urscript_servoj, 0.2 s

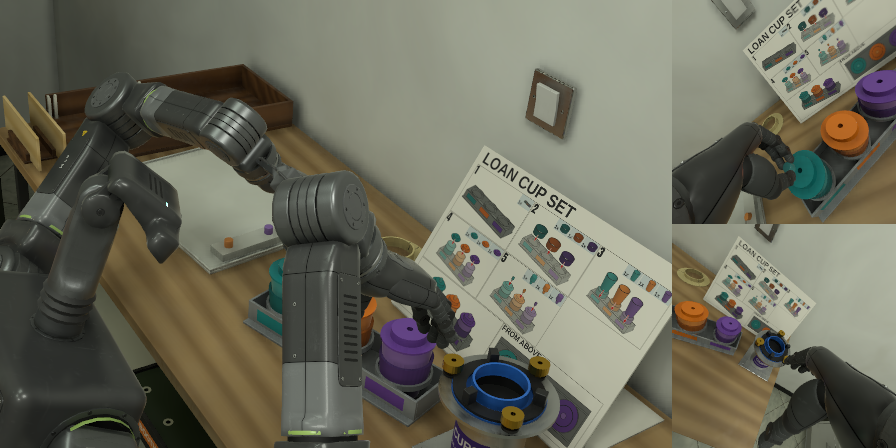R joints 169 60 -80 98 -74 116 -137, 395 -313 1123, 0 0 -100, 100 0 0, 96, tips 15 -12 123, 21 106 124, 4 106 125, -13 107 122, -28 104 102. L joints 149 31 -84 106 92 -99 79, 501 78 998, 0 0 -100, -100 -8 0, 7, tips 15 -35 124, 24 -57 125, 6 -57 125, -10 -43 56, -22 -42 51. Torso joints 78. Base. Camera -106 -975 1759, 46 72 -51, 86 -50 8
servoj([2.9435, 1.0445, -1.4044, 1.7133, -1.2939, 2.0180, -2.3929]) # right
rq_move(0) # right
set_thumb([0.015, -0.012, 0.123]) # right
set_index([0.021, 0.106, 0.124]) # right
set_middle([0.004, 0.106, 0.125]) # right
set_ring([-0.013, 0.107, 0.122]) # right
set_little([-0.028, 0.104, 0.102]) # right
servoj([2.5935, 0.5325, -1.4629, 1.8446, 1.6081, -1.7221, 1.3762]) # left
rq_move(236) # left
set_thumb([0.015, -0.035, 0.124]) # left
set_index([0.024, -0.057, 0.125]) # left
set_middle([0.006, -0.057, 0.125]) # left
set_ring([-0.010, -0.043, 0.056]) # left
set_little([-0.022, -0.042, 0.051]) # left
set_torso([0.078])
set_base([0.000, 0.000, 0.0000])

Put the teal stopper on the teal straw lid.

servoj([2.5849, 0.5323, -1.4671, 1.8534, 1.5998, -1.7157, 1.3842]) # left
rq_move(255) # left
set_thumb([0.016, -0.046, 0.121]) # left
set_index([0.023, -0.053, 0.123]) # left
set_middle([0.006, -0.051, 0.123]) # left
set_little([-0.021, -0.041, 0.052]) # left
set_base([0.000, 0.000, 0.0001])
